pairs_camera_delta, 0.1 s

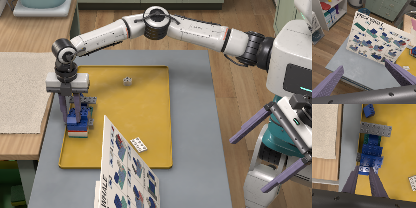R -277 44 1711, -1 78 63, 100 2 -1, 30. L 222 137 1210, -65 64 42, -45 -76 47, 128. Base. Camera 1185, 1 -78 -62

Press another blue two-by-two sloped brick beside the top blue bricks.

R: position x=+0 y=+1 z=+2 rotation rx=+0.1 ry=+0.0 rz=+0.0 grip=-10 | L: position x=+0 y=+0 z=+0 | base forward=+0 left=+0 turn_left=+0.0
